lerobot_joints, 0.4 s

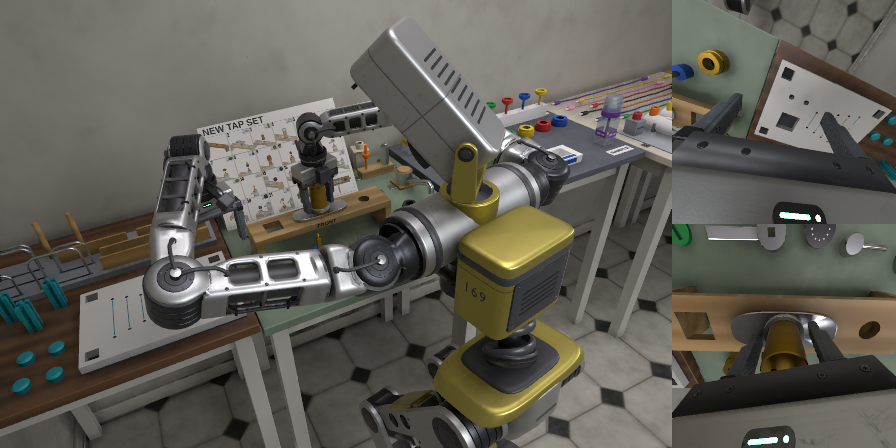R joints 107 -3 -103 64 -69 86 -120, 476 65 897, 1 0 -100, 8 -100 1, 65. L joints 136 76 -114 107 107 -107 32, 360 380 980, 0 0 -100, 0 100 0, 110. Torso joints 286. Base. Camera -442 565 1535, 71 -42 -56, -56 -83 -8
{"right_j1.pos": 106.8, "right_j2.pos": -3.4, "right_j3.pos": -102.8, "right_j4.pos": 63.9, "right_j5.pos": -69.2, "right_j6.pos": 85.6, "right_j7.pos": -120.3, "right_grip.pos": 59, "left_j1.pos": 136.2, "left_j2.pos": 76.1, "left_j3.pos": -113.6, "left_j4.pos": 107.4, "left_j5.pos": 106.7, "left_j6.pos": -107.2, "left_j7.pos": 31.8, "left_grip.pos": 100, "t1.pos": 285.6, "forward.pos": 0.0, "left.pos": 0.0, "turn_left.pos": 0.0}

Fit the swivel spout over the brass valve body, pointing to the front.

{"right_j1.pos": 109.2, "right_j2.pos": -3.7, "right_j3.pos": -101.0, "right_j4.pos": 62.0, "right_j5.pos": -67.8, "right_j6.pos": 88.7, "right_j7.pos": -121.2, "right_grip.pos": 59, "left_j1.pos": 136.2, "left_j2.pos": 76.2, "left_j3.pos": -113.6, "left_j4.pos": 107.4, "left_j5.pos": 106.7, "left_j6.pos": -107.2, "left_j7.pos": 31.8, "left_grip.pos": 100, "t1.pos": 285.7, "forward.pos": -0.2, "left.pos": 0.0, "turn_left.pos": 0.0}
